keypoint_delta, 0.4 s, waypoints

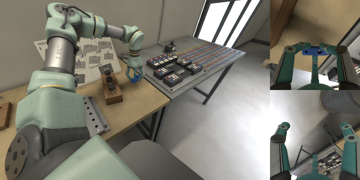R 389 185 98, 0 100 0, -75 0 66, 142, tips 0 -82 147, 71 41 147, -71 41 147. L -1 408 547, 1 100 0, 2 0 100, 32, tips 0 22 145, 20 -10 145, -24 -14 146. Base. Head 41 43. Camera 470, 0 69 73, 100 0 0

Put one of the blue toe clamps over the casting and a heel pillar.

R500500499500500500500500501 L471400480510500483486500517t500496498i493499498m513508495 B499500500 E496500
